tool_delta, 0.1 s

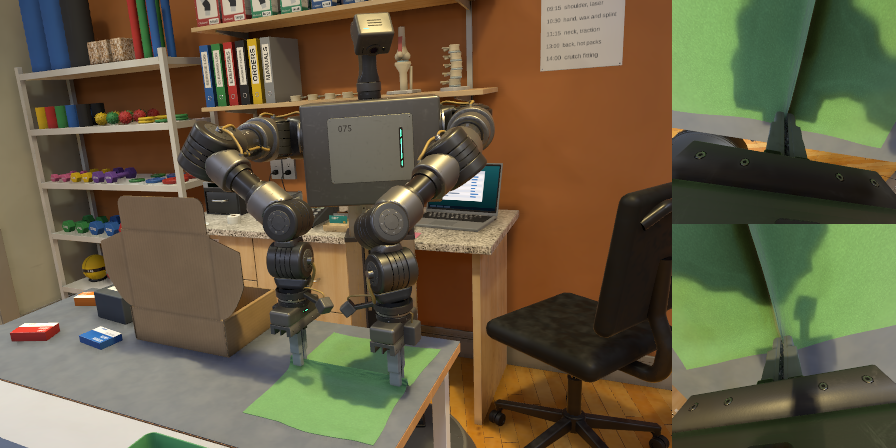R -112 522 1009, 0 100 0, -49 0 -87, 2. L 73 521 909, 0 100 0, 48 0 88, 2. Base. Camera 546, -2 24 97, 100 7 0

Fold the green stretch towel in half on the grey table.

R499507468497500500498 L499494467504500500501 B500500500
